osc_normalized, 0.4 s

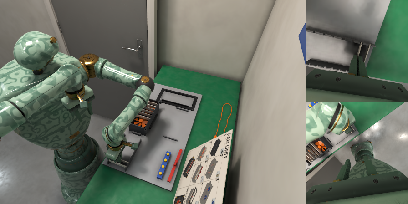R 312 30 293, 0 1 -100, -4 -100 -1, 40. L 443 60 38, 0 -1 -100, 32 -95 0, 2. Camera 887 -198 918, -46 53 -71, 76 65 -1

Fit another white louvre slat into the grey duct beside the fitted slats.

[0.000, 0.000, 0.000, 0.000, 0.000, 0.000, 0.28, -0.003, 0.020, 0.238, 0.000, 0.000, 0.000, 0.99]
